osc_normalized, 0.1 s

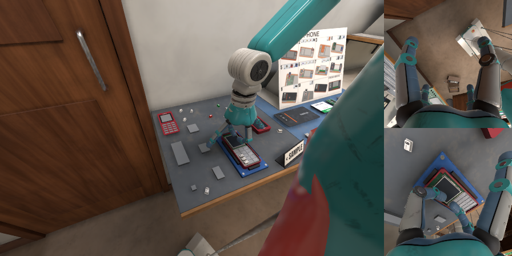R 247 -369 841, -11 0 -99, -91 39 10, 12, tips 0 -13 111, 96 0 109, 0 13 111, -96 0 108. L 452 200 1199, 0 0 -100, 0 -100 0, 126, tips 0 73 123, 73 0 123, 0 -73 123, -73 0 123. Base. Head -45 43. Camera 135 -58 1164, 52 -52 -68, -71 -71 0

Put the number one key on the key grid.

[0.130, -0.124, 0.002, 0.000, -0.034, 0.018, 0.68, 0.000, 0.000, 0.000, 0.000, 0.000, 0.000, 0.000, 0.000, 0.000, 0.000, 0.000, 0.000, 0.000, 0.000, 0.000, 0.000, 0.000, 0.000, -1.00, 0.000, 0.000, 0.000, 0.000, 0.000, 0.000, 0.000, 0.000, 0.000, 0.000, 0.000, 0.000, 0.000, 0.000, 0.000, 0.000, 0.000]
